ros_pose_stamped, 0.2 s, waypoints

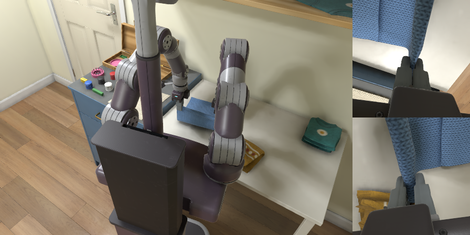R 453 -102 859, 1 0 -100, 100 -4 1, 14. L 459 107 871, 2 0 -100, -100 4 -2, 5. Base. Camera -506 -231 1751, 69 26 -68, 35 -94 0
right_pose: {position: {x: 0.4530, y: -0.1018, z: 0.8590}, orientation: {x: 0.720, y: 0.694, z: 0.005, w: 0.004}}
right_gripper: {position: 0.0138}
left_pose: {position: {x: 0.4590, y: 0.1075, z: 0.8711}, orientation: {x: -0.694, y: 0.720, z: -0.007, w: 0.006}}
left_gripper: {position: 0.0055}
base: {forward: 0.0000, left: 0.0000, turn_left: 0.000}

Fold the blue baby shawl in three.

right_pose: {position: {x: 0.4709, y: -0.1028, z: 0.8651}, orientation: {x: 0.721, y: 0.693, z: 0.004, w: 0.004}}
right_gripper: {position: 0.0073}
left_pose: {position: {x: 0.4800, y: 0.1065, z: 0.8793}, orientation: {x: -0.694, y: 0.720, z: -0.004, w: 0.002}}
left_gripper: {position: 0.0044}
base: {forward: 0.0002, left: 0.0000, turn_left: 0.000}
